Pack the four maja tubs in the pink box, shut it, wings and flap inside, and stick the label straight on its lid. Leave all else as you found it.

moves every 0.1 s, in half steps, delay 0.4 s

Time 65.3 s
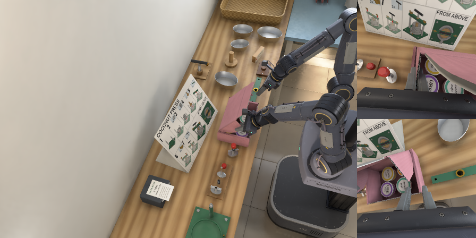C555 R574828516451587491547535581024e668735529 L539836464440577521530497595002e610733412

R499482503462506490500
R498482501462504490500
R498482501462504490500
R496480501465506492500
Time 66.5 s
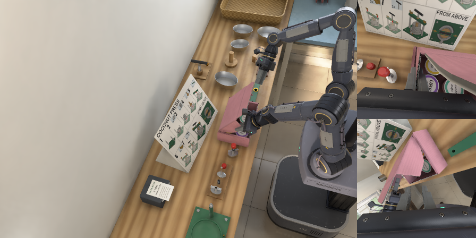C555 R572815519463563432567569528024e661740540 L539836464440577521530497595002e610733412

R491478499464506490500
R490480497462506490500
R490480495463506492500
R488478492465506492500
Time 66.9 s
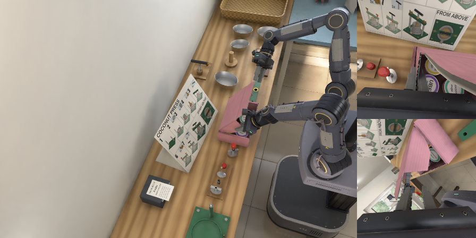C555 R570810520464545418572569506024e657744546 L539836464440577521530497595002e610733412

R485480488464506490500
R486484484462506490500
R485490476470504494500
R482496464482502496500
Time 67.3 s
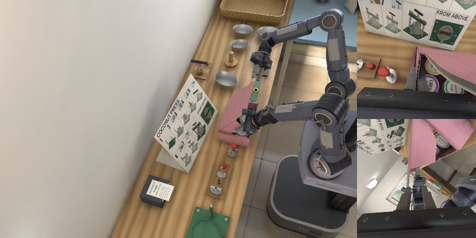C555 R567806519462524411577562484024e653749550 L539836464440577521530497595002e610733412

R478500453
R478502446
R484502457
R494500477
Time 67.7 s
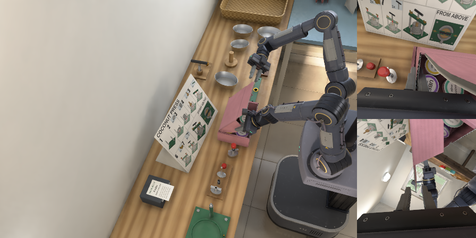C555 R563804514461509408579555472024e649753554 L539836464440577521530497595002e610733412

hold
hold
hold
R502498499500500500476 L500500500500500500540
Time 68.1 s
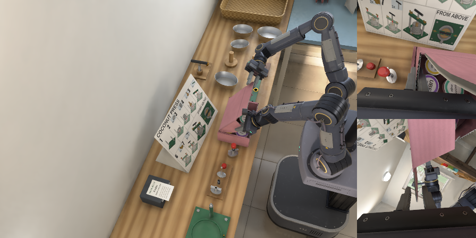C555 R560805506461509408579554471024e646753553 L539836464440577521530497595002e610733412

L500500500500500500540
L500500500500500500540
L502500499500500500540
L502498499500500500540
L501498497500500500534
R502500499
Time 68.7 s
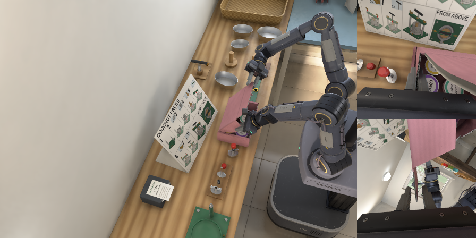C555 R560805506461509409579554471014e646753553 L539836464440577521530497595012e610733412

hold
hold
hold
L515498494
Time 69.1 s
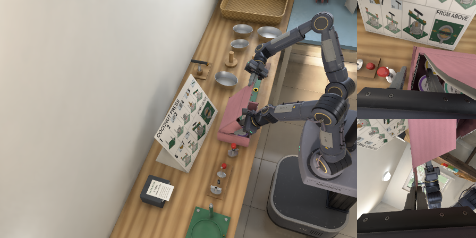C555 R560805506461509408579554471002e646753553 L539836464440578521530497595059e610733412

L540498487
L557498481
L560498478
R504502499503502508500 L554490472497508499500
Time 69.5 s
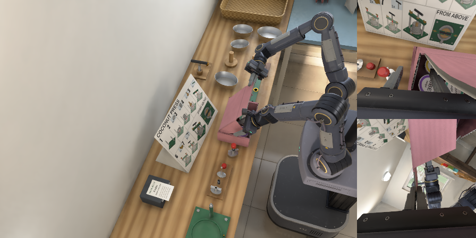C555 R560805506461509408579554472002e646753553 L541836463440578521530497595060e610733412

R509506497508500521500 L544476463490522495500
R513510495512500532500 L535466455485532493500
R515512494513500536500 L529462453485534493500
R513512495513500536500 L529462457485536493500
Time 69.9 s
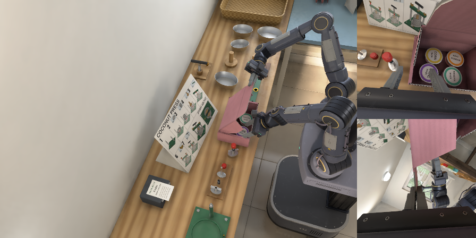C555 R560805506460508409576558472002e646753553 L553835458442578522534499594060e616731403

R511512496513500536500 L527460464485536493500
R509512497513500536500 L520460480485534493500
R509514497514500538500 L511460496484534491500
R509514497514500538500 L503460509484536491500
